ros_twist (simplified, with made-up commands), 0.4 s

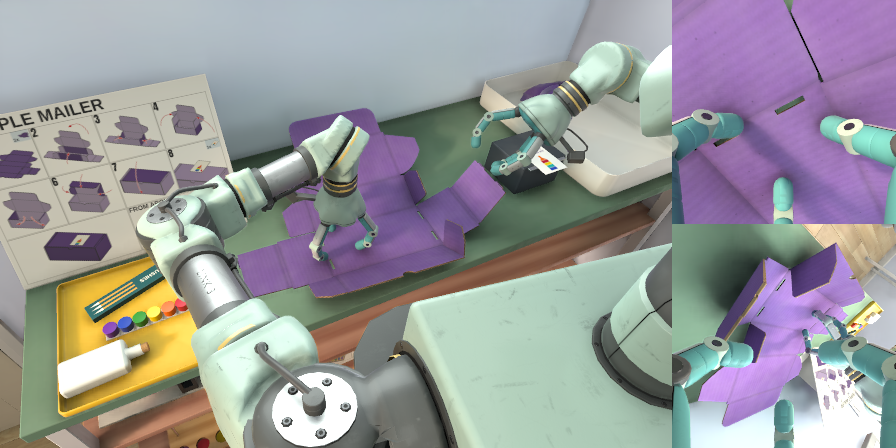R 502 -218 154, 4 72 -69, -21 68 70, 60, tips 0 -36 139, 34 20 141, -34 19 141. L 494 77 12, 1 0 -100, 100 10 1, 68, tips 0 41 141, 39 -22 141, -35 -21 140. Base. Camera -54 230 665, 66 -18 -73, -26 -97 0

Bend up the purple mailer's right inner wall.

right_twist: {linear: {x: -0.007, y: 0.063, z: -0.001}, angular: {x: -0.30, y: -0.23, z: 0.60}}
right_gripper: {position: 0.099}
right_thumb: {thumb_x: 0.000, thumb_y: -0.030, thumb_z: 0.001}
right_index: {index_x: 0.030, index_y: 0.016, index_z: 0.002}
right_middle: {middle_x: -0.031, middle_y: 0.018, middle_z: 0.002}
left_twist: {linear: {x: 0.000, y: 0.000, z: 0.000}, angular: {x: 0.00, y: 0.00, z: 0.00}}
left_gripper: {position: 0.053}
left_thumb: {thumb_x: 0.000, thumb_y: 0.000, thumb_z: 0.000}
left_index: {index_x: 0.000, index_y: 0.000, index_z: 0.000}
left_middle: {middle_x: 0.000, middle_y: 0.000, middle_z: 0.000}
cmd_vel: {linear: {x: 0.000, y: 0.000}, angular: {z: 0.000}}
